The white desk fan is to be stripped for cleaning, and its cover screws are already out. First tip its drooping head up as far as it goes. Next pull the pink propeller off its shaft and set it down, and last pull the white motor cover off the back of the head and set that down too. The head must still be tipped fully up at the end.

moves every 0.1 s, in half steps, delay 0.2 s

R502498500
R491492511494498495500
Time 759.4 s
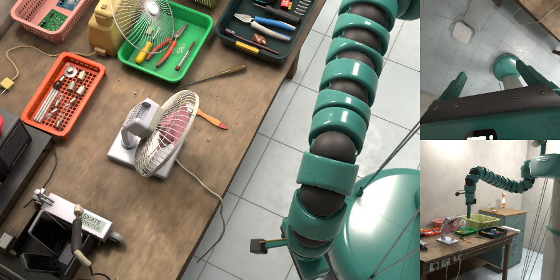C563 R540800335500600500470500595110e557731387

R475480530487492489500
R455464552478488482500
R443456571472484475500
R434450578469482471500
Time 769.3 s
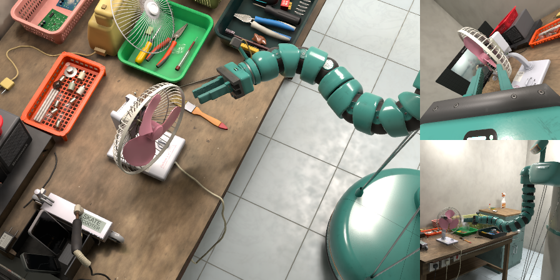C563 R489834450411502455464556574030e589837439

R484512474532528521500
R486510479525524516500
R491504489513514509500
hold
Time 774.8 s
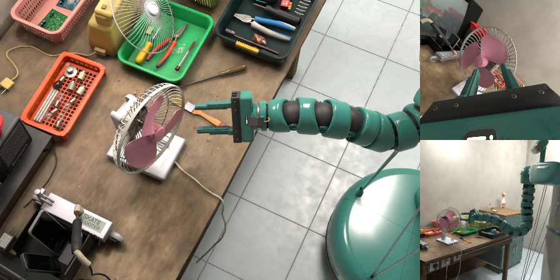C563 R490822428401510504494423564047e604839424

R483510492518510502500e483506490
R462524480538520502500e470502457
R445538463550522501500e447512469
R439540464552522501500e427520491
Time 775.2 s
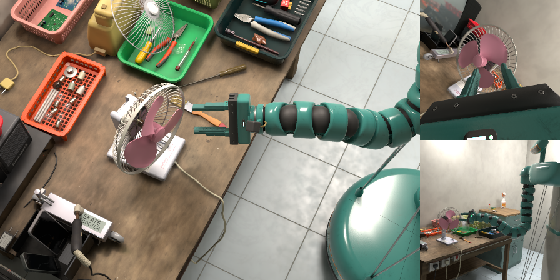C563 R487824428401509510498418557047e601842428

R444536475544522500500
R456528482534518501500
R477516488520510500500
R494504495
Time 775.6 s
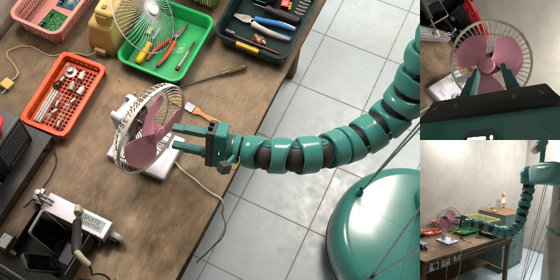C563 R474832422404502527505404526047e588845423

hold
hold
hold
hold
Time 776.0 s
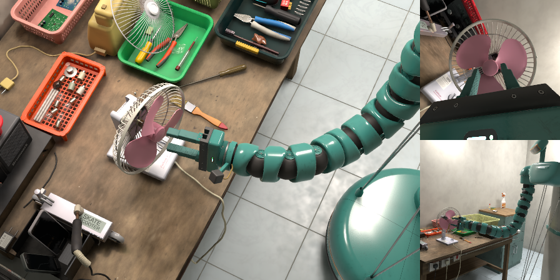C563 R472833421405500530506402521047e584845423

hold
R502500498
R502500496
hold
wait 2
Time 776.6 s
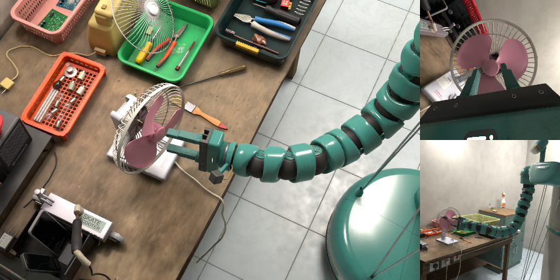C563 R472834421405501530506402521047e584845423

R491498511502502500500
R480498522
R476498524
R478500518
R485500511
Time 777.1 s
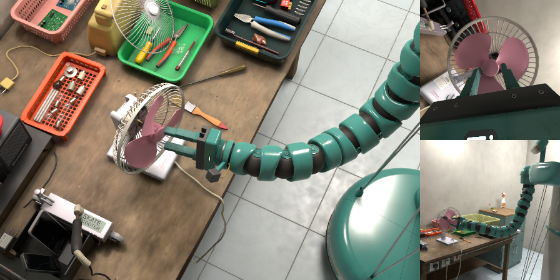C563 R471834422405501531506402520047e582845424

R491498507
R496498502
R500498500
hold
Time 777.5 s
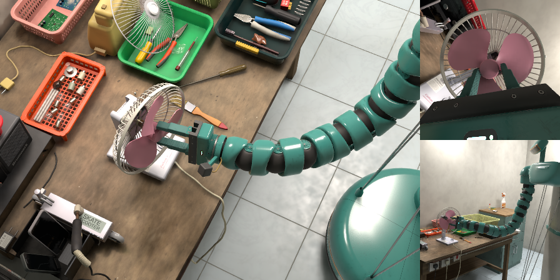C563 R466834426405500531506402520047e578845426

R502498498500500500473
hold
hold
hold
hold
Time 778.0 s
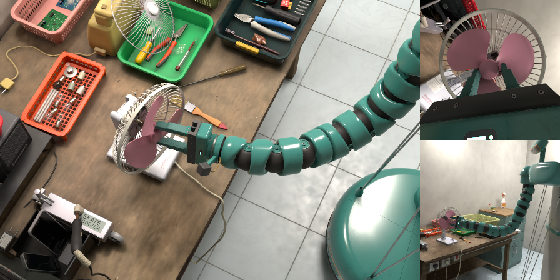C563 R466834426405501531506402520047e578844426

hold
R504498498
R506498497
R511496493
R517496488
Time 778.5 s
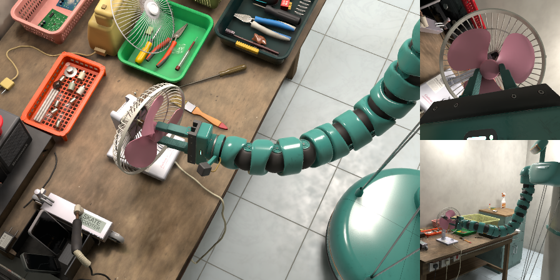C563 R466834426405501531506402520040e578844426

R524496484
R526494480
R526494480
R528494479
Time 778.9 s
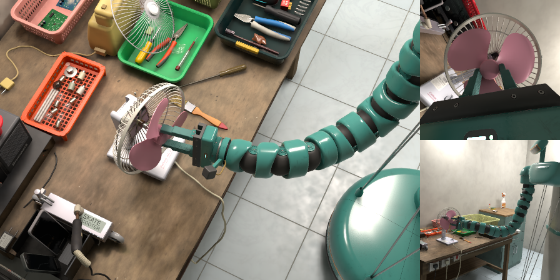C563 R469834424405501531506402520040e581845425

R528496481
R519496486
R509498495
hold
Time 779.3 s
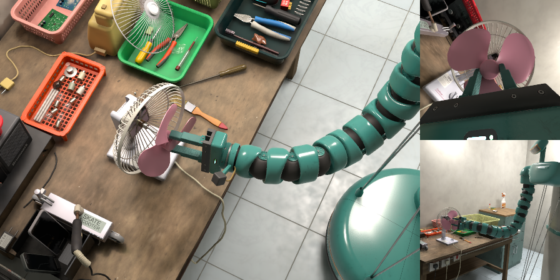C563 R474833420405501531506402520040e585845422

hold
hold
R506512480493500489500
R510528459486500479500
R514540437477500468500
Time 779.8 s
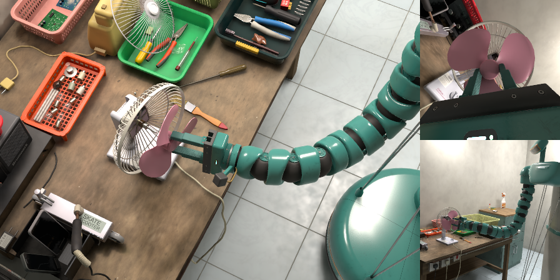C563 R475833419405501531506402520040e585845422

R515548427472498461500
R511550425470498459500e492444431
R509552431470498457500
R506552438468498457500
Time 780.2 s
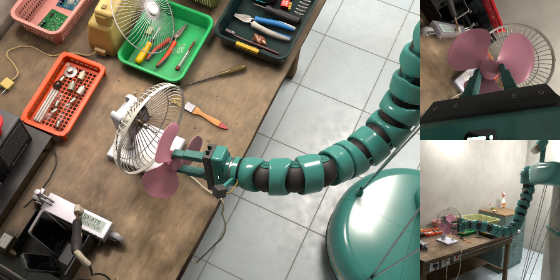C563 R477840410407521530489406532040e586839410

R501550448468498457500
R496548455470498459500
R494550461470498459500
R491550471468498457500
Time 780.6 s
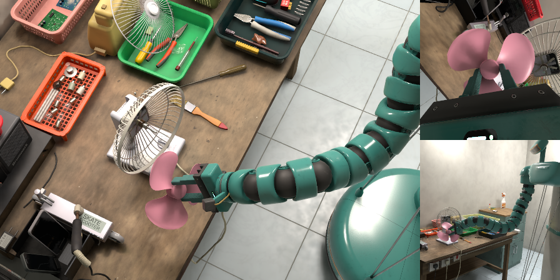C563 R477853395420557519459426554040e580827401

R484546476468498457500
R479546486468498457500
R477544490468498459500
R478540500471498463500
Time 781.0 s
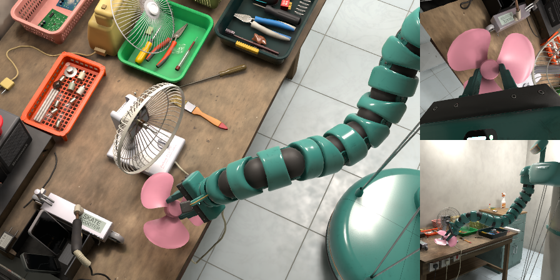C563 R475864388441581502440455567040e565818405

R479534506475498467500e394460580
R481534506479498472500e401460571
R485542507484500478500e417464552
R491548509491502487500e441474531
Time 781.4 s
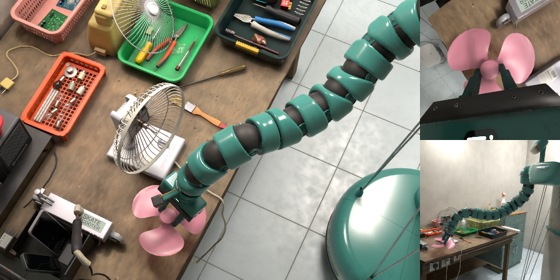C563 R470873387465592484431487571040e543809420

R495544506e463484511
R500536502498502500500
R504524500
R502512502500500500514
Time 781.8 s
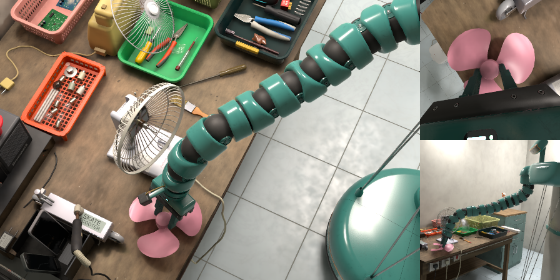C563 R467882388475594477431499572040e530803427

R502502500
hold
hold
hold
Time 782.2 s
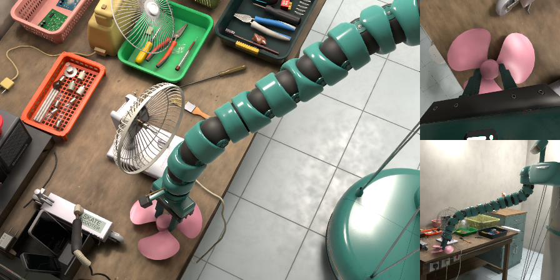C563 R467886388476594476431500572040e528803427

hold
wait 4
R504498500
hold
hold
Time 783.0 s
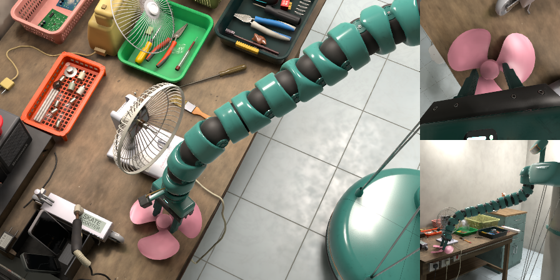C563 R467886388476594476431500572054e528803427

R504478500500500500504
R506458501500500502511
R512442505496502502500
R517436508490504501516
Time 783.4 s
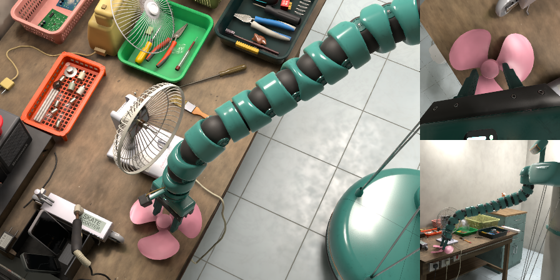C563 R467884388476594477431500572054e529803427

R525442510486506501500e542510524
R529454511482506500500e544510522
R529456511478508500500e551518511
R529460513476508500500
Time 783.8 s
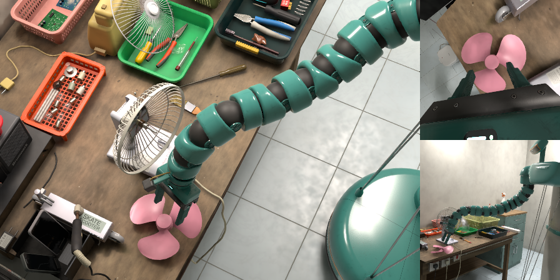C563 R470873390474592472433504574070e537805431

R529460513476508502505
R537456516474510502500
R540450518470512501500
R544448520468512501506
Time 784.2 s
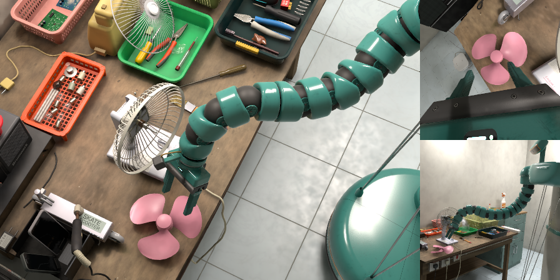C563 R476864393471586458437516576075e549809431

R546446522466514501500
R548444527464514501500
R547442531460514500506
R547438537454516498500e536522520
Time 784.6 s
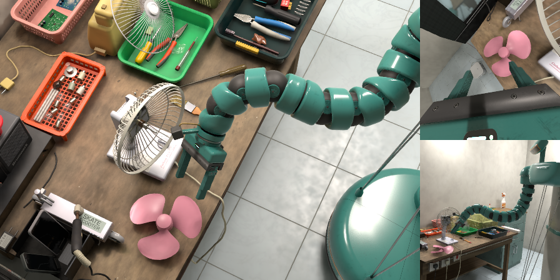C563 R486851398464572440446536576081e562809426

R544436544452516495506e527534535
R539438550450516493500e526530541
R535444552450516493506e522524538
R526454547458514494500e517526536
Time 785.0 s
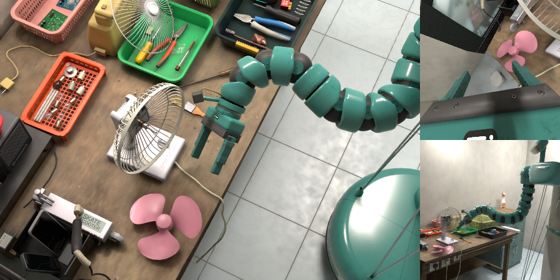C563 R495838408456550425456561566093e570813429

R516468540467512493500e514552546
R515472538469510493506e518556546
R509476553463514490500e514540542
R501478570457520486505e508526539
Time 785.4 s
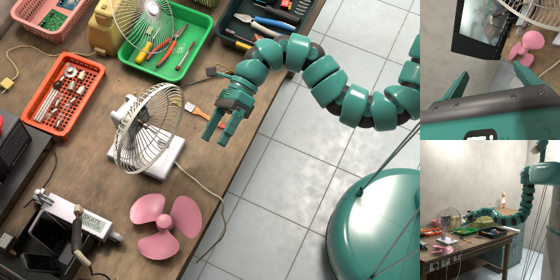C563 R499831417450531419464578552099e575820437

R492484582453522484500e506530545
R484492585454522482500e505540551
R469510590460524480500e503548557
R453528594468528479500e502552562
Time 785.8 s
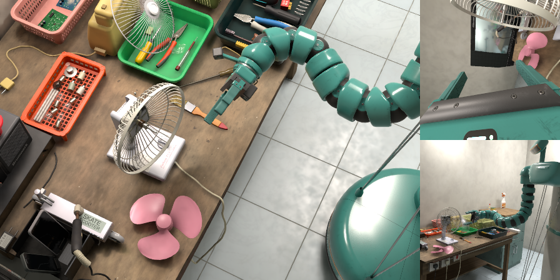C563 R499826431441512420478593530110e577827446

R439540595470530475500e497540558
R431544594472530475500
R427538567480520482500
R424524535491504491500
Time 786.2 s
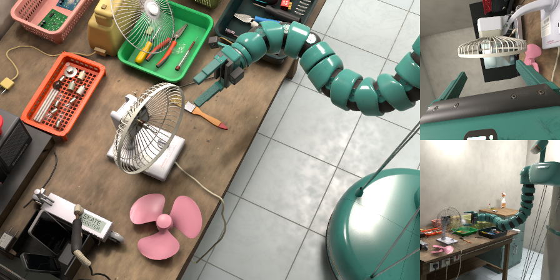C563 R487833453426502432500600503110e577837459

R424512515496494496500
R431508504500490498500
R440504494502490500500
R460502494502492500500
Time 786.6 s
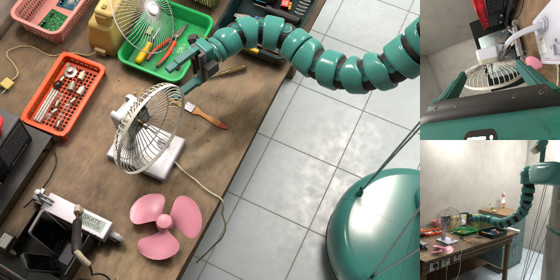C563 R473837461425501434506600494110e568837473

R484500495
hold
hold
hold
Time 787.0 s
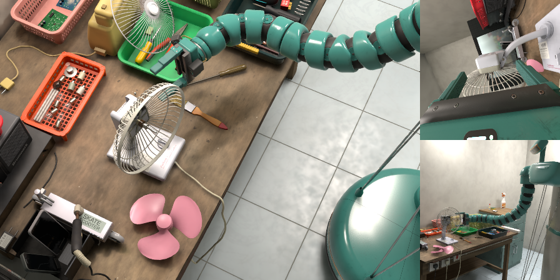C563 R464839461429501430507600494110e561833484

hold
hold
R500496496
hold
hold
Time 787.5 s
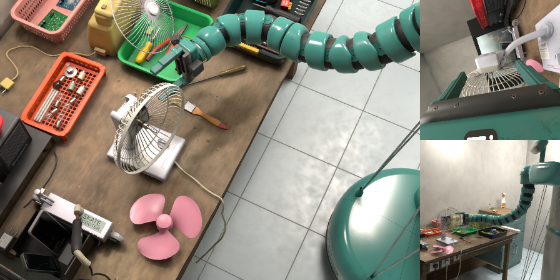C563 R464839461428501430507600495110e561833484

hold
R486498481
R469498465
R464498458
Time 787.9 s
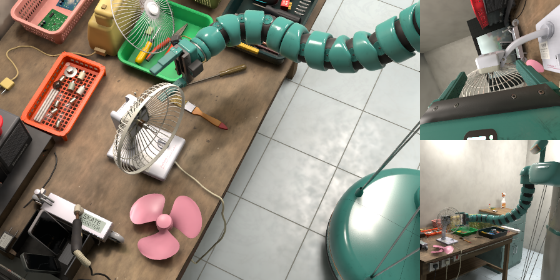C563 R464839460428501430507600495110e561833484

R466500461500498500500
R469498463
R471498469
R475500469
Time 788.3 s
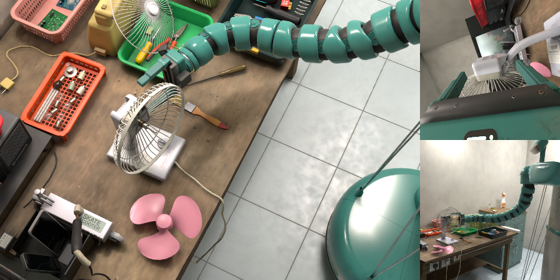C563 R455839452429501429506600495110e556829485

R478498474502502498500
R484498478
R487496487
R495498493
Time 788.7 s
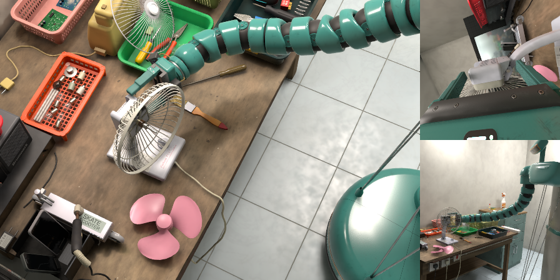C563 R450839446429502429507600495110e550825487

hold
R504498496
R504496496500500500470
hold
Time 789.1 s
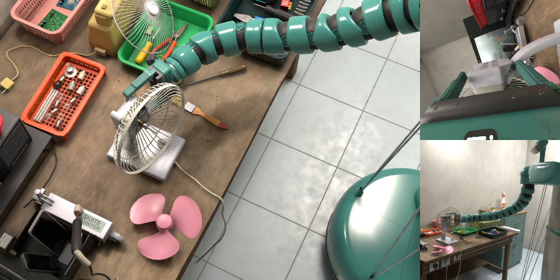C563 R448839445429502430507600495110e548824487

hold
hold
hold
hold
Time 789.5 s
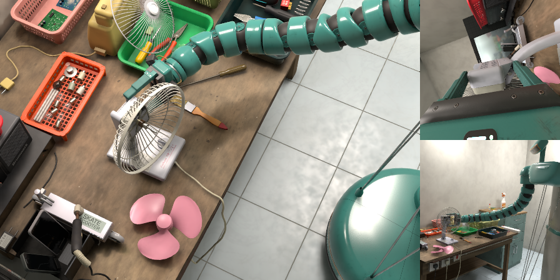C563 R448839445429502430507600495098e549824487

hold
R502498500498500498500
R502500500496500496500
R500500500495500493500
R502500498494500495500
R502500500496500496500
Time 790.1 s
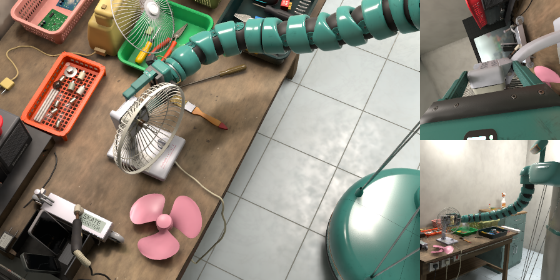C563 R448839445429502430509599494097e548824487

R502500500498500496500
hold
hold
hold
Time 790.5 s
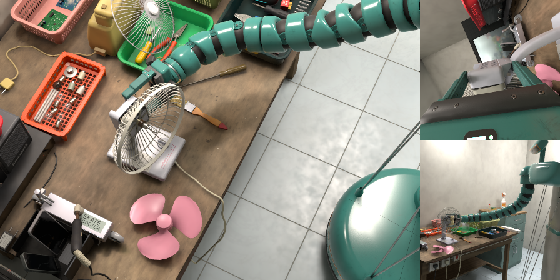C563 R448840445429503430512599491097e548823488

hold
hold
R504496500
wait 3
R500496502502500502500
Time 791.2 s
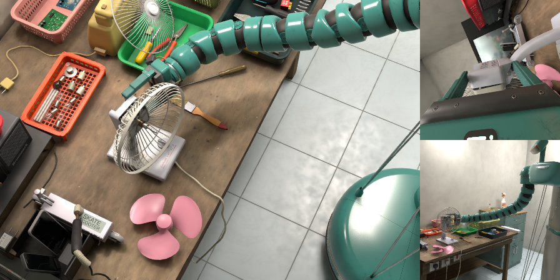C563 R448840446429503430513599491097e548823489

R496494504502500504500
R491496507504500504500
R487498511504498504500
R485498515503500506500
R488496519503500506500
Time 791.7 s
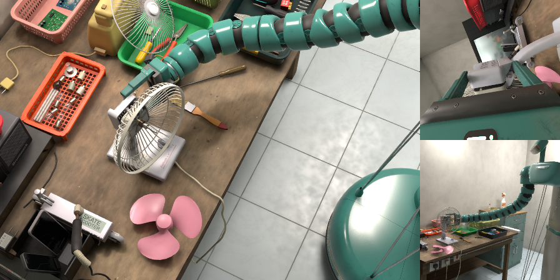C563 R447839446429502430511599492097e546823489

R505496531
R526494547
R550496561
R564502564502500502500
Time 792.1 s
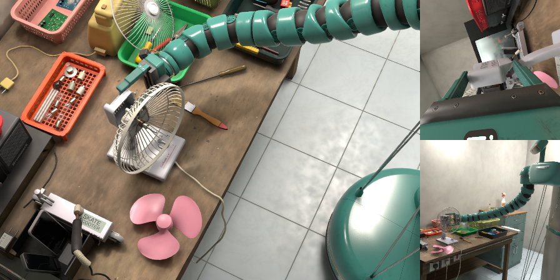C563 R444840450429501429507600495097e543822493

R565508552509502507500
R561518538517506510500
R559522530525508512500
R564528524531510515500
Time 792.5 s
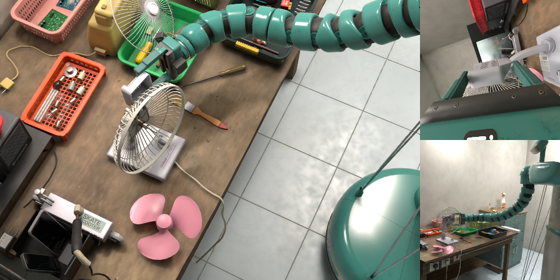C563 R455840465428503430506600499097e555831494

R568536523537512518500e563542452
R573540519540514520500e569542448
R579542519544514520500e577542449
R581540518548514521500
